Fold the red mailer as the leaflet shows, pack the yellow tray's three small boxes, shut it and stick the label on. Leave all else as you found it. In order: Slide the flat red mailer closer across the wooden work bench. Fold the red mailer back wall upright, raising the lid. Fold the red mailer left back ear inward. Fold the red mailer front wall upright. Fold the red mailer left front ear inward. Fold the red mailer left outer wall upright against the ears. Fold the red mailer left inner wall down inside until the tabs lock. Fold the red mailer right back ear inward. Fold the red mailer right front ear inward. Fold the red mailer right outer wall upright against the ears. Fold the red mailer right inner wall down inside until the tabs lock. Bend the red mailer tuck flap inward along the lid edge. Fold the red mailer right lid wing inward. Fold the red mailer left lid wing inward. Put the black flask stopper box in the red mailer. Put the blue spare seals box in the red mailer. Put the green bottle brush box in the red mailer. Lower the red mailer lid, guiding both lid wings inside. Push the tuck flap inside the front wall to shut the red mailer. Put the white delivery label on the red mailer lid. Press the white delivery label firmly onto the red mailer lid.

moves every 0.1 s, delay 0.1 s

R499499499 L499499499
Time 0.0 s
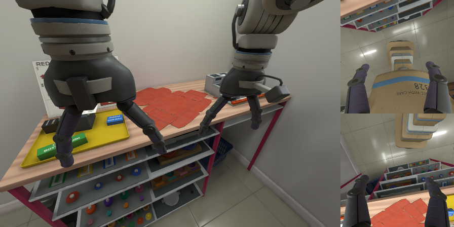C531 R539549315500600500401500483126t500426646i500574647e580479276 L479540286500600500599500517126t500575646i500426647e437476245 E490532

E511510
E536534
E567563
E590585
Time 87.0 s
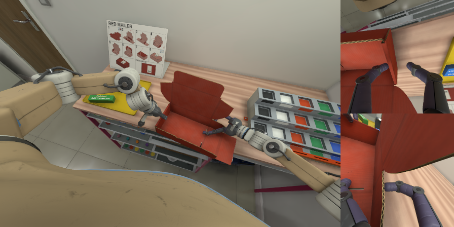C557 R559648342439533572561461569067t500398626i500482617e605589245 L486641339521593530414504550041t500530646i500473646e418568317 E517557

Rt500503504
R500499498502500498500t500504505 L500499498
R500501496505498495500t500506505 L499499496500499500500
R500503494506497492500t500509506 L498499494501498500500
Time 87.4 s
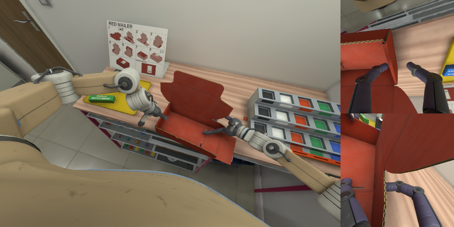C557 R559648342440533573560458568066t500399629i500482617e606589245 L486641339521593530414504550042t500530646i500472647e418568318 E517557

R501505496505496493500t500510506 L498499493501497500500
R502507500503497495500t500509505 L498499493500497500500e502497502
R502507502503497496500t500509505 L499499493500496500500e503495504
R502506502504497495500t500510505 L499499493500496500500e503495504
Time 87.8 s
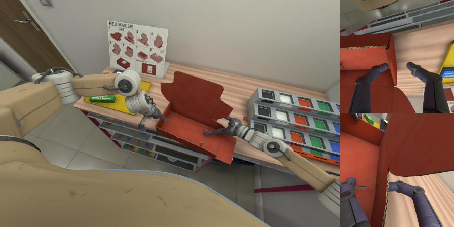C557 R559648341437533570555456571061t500405632i500483618e606588247 L486641337520593531412504547042t500530646i500472647e419568319 E517557

R502505503505497495500t500510506 L498499492500497500500e503496503
R501505502505497495500t500509506 L498498492500497500500e503496502
Rt500507506
Rt500505505
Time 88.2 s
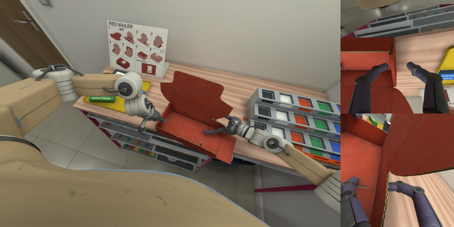C557 R558648342433533567551456574056t500409635i500482617e605587250 L485641334519593532410504543042t500530646i500472647e420567320 E517557

Rt500502503
Rt500498499
Rt500493495
Rt500489491
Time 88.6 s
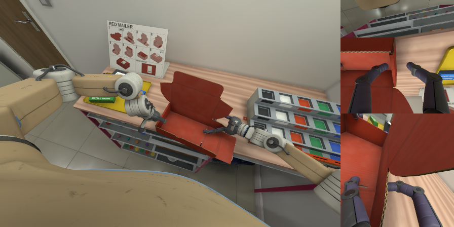C557 R558648342433534566550456574056t500409637i500482617e605586251 L485641334519593532409504542042t500530646i500472647e420567320 E517557

R500499499500500500500t500488490
Rt500491491
Rt500495494
Rt500501500
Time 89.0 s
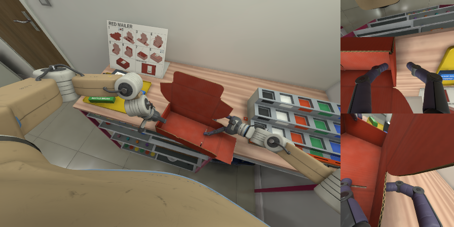C557 R558648342432534565551458575066t500399628i500482617e605586250 L485641334519593532409504542042t500530646i500472647e420566319 E517557

Rt500505505
Rt500509509 Lt500496500i500504500
Rt500512512 L503501503499500498500t500495500i500505500
Rt500512510 L506504508497501496500t500495500i500505500
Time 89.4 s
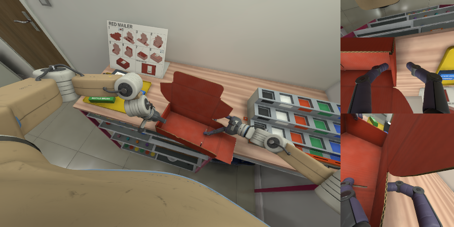C557 R558648342433534566551456574061t500404632i500482617e605586250 L485641334519593532409504542039t500528646i500473647e420566319 E517557

Rt500506505 L508505511496501495500t500495500i500505500
Rt500498498 L507505510496501494500t500495500i500505500
Rt500489491 L508505510495501494500t500495500i500505500
Rt500484486 L508504510496501494500t500495500i500505500
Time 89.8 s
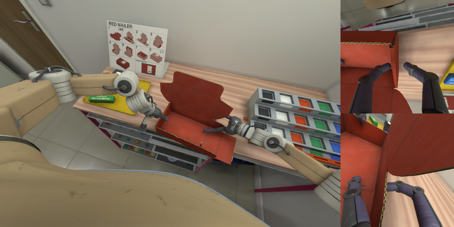C557 R558648342433534566551456574055t500411638i500482617e605586250 L488644338526593526411513543026t500522646i500479647e417567318 E517557

Rt500487488 L507503509497501495500t500495500i500505500
Rt500493492 L505502507498501496500t500495500i500505500
Rt500499497 L503501503t500495500i500505500
Lt500495500i500505500
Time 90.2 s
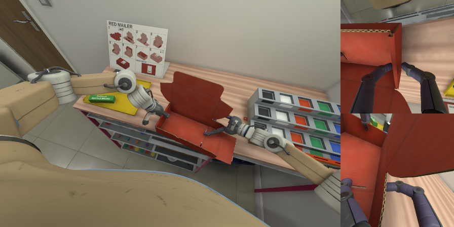C557 R558648342433533566551456574066t500400628i500482617e605586250 L491645342532592522412520543015t500516646i500484647e416568317 E517557

Rt500499499 Lt500495500i500505500
R500499498t500501503 Lt500495500i500505500
Rt500505507 Lt500497498i500505498
Rt500510510 L500500499t500485492i500522488
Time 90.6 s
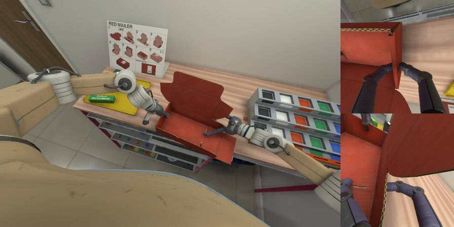C557 R558648342433534566551456574065t500400629i500482617e605586250 L491645342532592522412521543007t500512647i500488647e416568317 E517557

Rt500511510 Lt500474484i500537475
Rt500509507 Lt500469480i500542469
Rt500502501 Lt500471481i500541470
Rt500492492 Lt500472482
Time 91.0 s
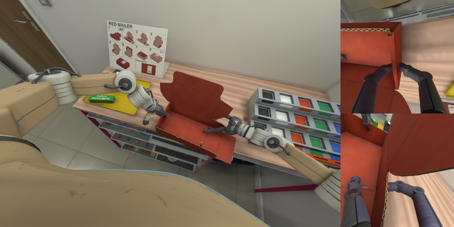C557 R558648342433534566551456574054t500411639i500482617e605586249 L491646342532592522412520543003t500509645i500490646e416568317 E517557

Rt500485486
Rt500487488 Lt500472483
Rt500491492i500510516
Ri500521520
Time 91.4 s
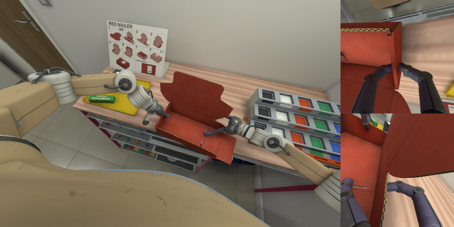C557 R558648342433533566551456574065t500400628i500482617e605586249 L491646342532592522412520543003t500509644i500490646e416568317 E517557

Rt500496497i500532522
Rt500496497i500532517
Rt500495496
Ri500512506
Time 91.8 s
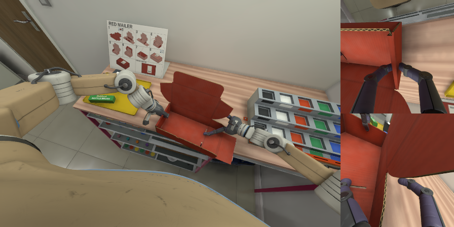C557 R558648342433533566551456574098t500398627i500513643e605586249 L491646342532592522412520543003t500509644i500490646e416568317 E517557

hold
Rt500497498
Rt500498498
Rt500499499
Rt500501499
Rt500502500
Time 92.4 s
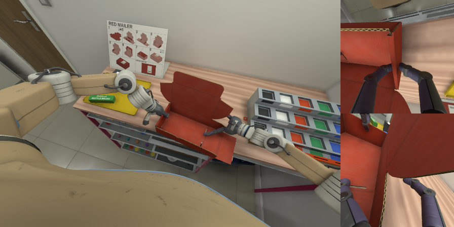C557 R558648342433533566551456574107t500397626i500521647e605586249 L491646342532592522412520543003t500509644i500490646e416568317 E517557

Rt500502500
R500497499t500510508i500512500
R501491499t500512510
R502485498t500512510
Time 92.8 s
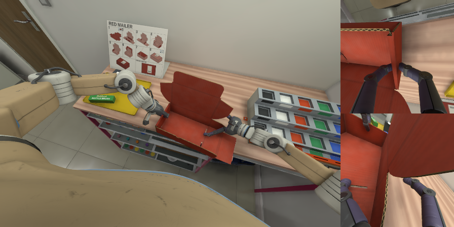C557 R558648342433534566551456574105t500399626i500521647e605586249 L491646342532592522412520543003t500509644i500490646e416568317 E517557

R506483495t500513510
R512483492t500519511 L499498498
R521482488t500529508
R525485486499501501500t500525505 L501498497499499500500
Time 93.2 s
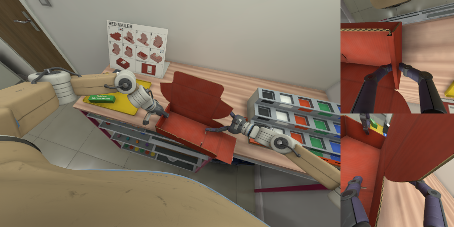C557 R560643341433534566551456574101t500414639i500532647e611584246 L491646342532592522412520543003t500509644i500490646e416568317 E517557

R523492487494505504500t500518501 L504498494499497500500
R518498489490508506500t500512500 L507498490500496500500
R516501490488510507500t500512500 L508499489501495499500
R515501490488510507500t500513500 L507499488500495499500
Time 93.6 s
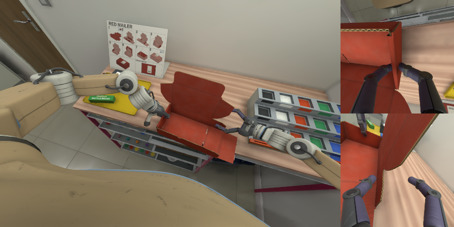C557 R570639336436536568557464574071t500445646i500533647e618582239 L493646340531592522411521540003t500509644i500490646e417569317 E517557

R515502490488510507500t500513500 L507499488500495500500
R515501491488510507500t500511500 L508498488500496500500
R515501490488510508500t500503500i500498500 L508498489500495500500
R515501491488510507500t500509498i500484496 L508498489500495500500
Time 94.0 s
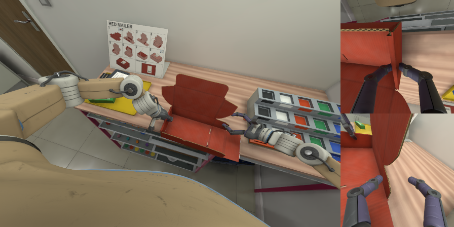C557 R577640332442542570571483569056t500460646i500533647e621581233 L496646336530592525408521534003t500509644i500490646e421571317 E517557

R515501491488510507500t500502500i500499500 L507499489500495500500
R513500492490508506500t500513498i500486497e506494496 L506499490500496500500
R507500494494505503500t500501501i500509502 L503499494
R501499498
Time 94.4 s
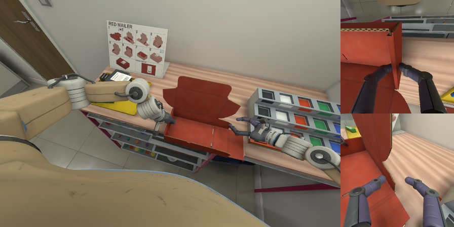C557 R583641329447548570580502560042t500466646i500526645e623580229 L499646332528592527406521528003t500509644i500490646e425573317 E517557

Rt500496501
hold
Lt500473484i500542469
hold
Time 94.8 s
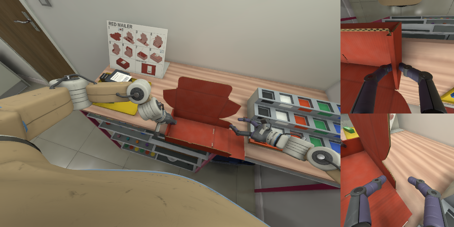C557 R584641328448549570581503558049t500467646i500533647e623579229 L500646331528592527406521527003t500509644i500490646e426573316 E517557

R497498499 L498498499
hold
L498498499
hold
R499498499
Lt500476487i500537475
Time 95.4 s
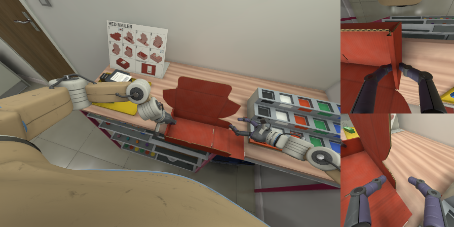C557 R583641328448549570581503558049t500467646i500533647e623580229 L499646331528592527406520527003t500509645i500490646e426573316 E517557

Lt500490495i500517492
Lt500501500i500499500
Lt500503500i500497500
Lt500504500i500496500
Lt500507500i500494500
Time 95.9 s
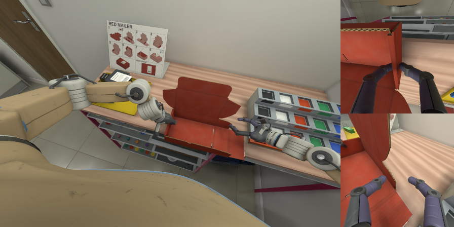C557 R583641328448549570581503558049t500467646i500533647e623580229 L499646331528592527406521527009t500512645i500487646e426573316 E517557

Lt500507500i500494500
Lt500505501
Lt500502501
hold
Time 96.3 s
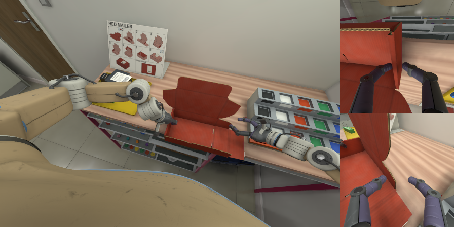C557 R583641328448549570581503558049t500467646i500533647e623580229 L499646331528592527406521527022t500520646i500481646e425573316 E517557

L499497499
L499490499499498497500
L499481499497496494500
L500476499495494492500
L502474499494493490500
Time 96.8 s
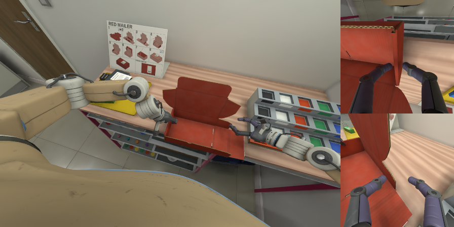C557 R583641328448549570581503558049t500467646i500533647e623580229 L499642331531592526406525524022t500520646i500481646e423572317 E517557

L509479498493491489500
L515486497493490488500
L519491496493490487500
L520492496492490486500
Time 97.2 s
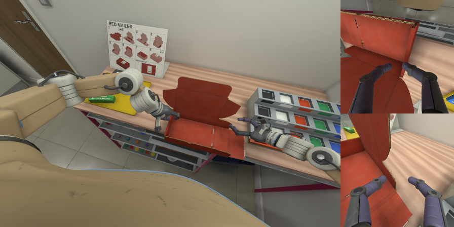C557 R584641328448549570581503558049t500467646i500533647e624580229 L503634331540589522408538512022t500520646i500481646e420571317 E517557

L520493495492490486500
L520493495493490486500
L520496496493491487500e498510492
L521501498493491487500e500512491
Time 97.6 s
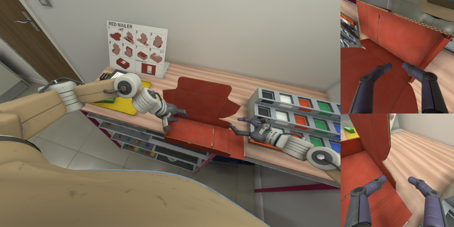C557 R583641328448549570581503558049t500467646i500533647e623580229 L513631329555581520419558491022t500519646i500481646e419576313 E517557

L522516503495493491500
L522533508498496495500
L520542510
L517542509501500499500
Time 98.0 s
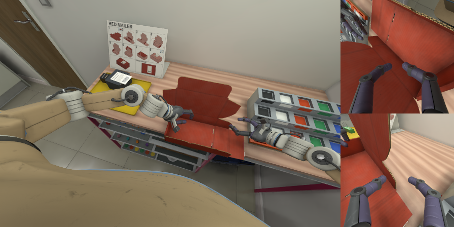C557 R584641328448549570581503558049t500467646i500533647e623580229 L523638331563575519428566478022t500519646i500481646e422582309 E517557

L511533506
L503521502
L499514499
L498512499
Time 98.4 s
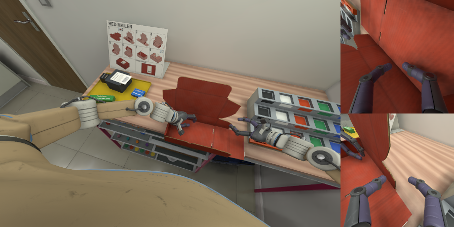C557 R583641328448549570581503558049t500467646i500533647e623579229 L528652334564574520429567479022t500519646i500481646e429586306 E517557

L499507499
L499504499
Lt500505502
Lt500507503
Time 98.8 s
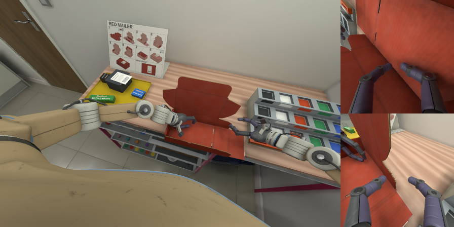C557 R584641328448549570581503558049t500467646i500533647e624580229 L528655334564574520429567479017t500515644i500481646e430588305 E517557

Lt500508503
L500507499t500509503
L500513499t500510503
L499513499t500512504
L499510499t500518507
